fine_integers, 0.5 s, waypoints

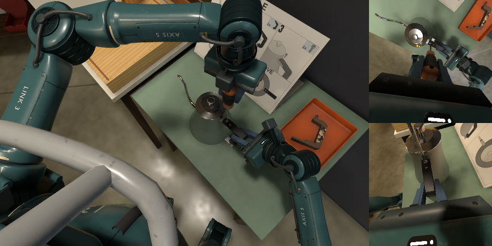R 438 -82 122, 30 73 -61, 92 -38 0, 22. L 454 -31 313, 0 0 -100, -16 -99 0, 31. Base. Camera 181 -96 782, 32 26 -91, 42 -90 -11
43771,-8168,12214,-20336,-13592,-10026,2155,45408,-3126,31269,31275,-2475,-21,3134,0,0,0

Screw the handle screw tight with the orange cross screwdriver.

43764,-8184,12218,-20348,-13593,-10046,13,45601,-3606,31311,27354,15357,38,114,-5,8,1
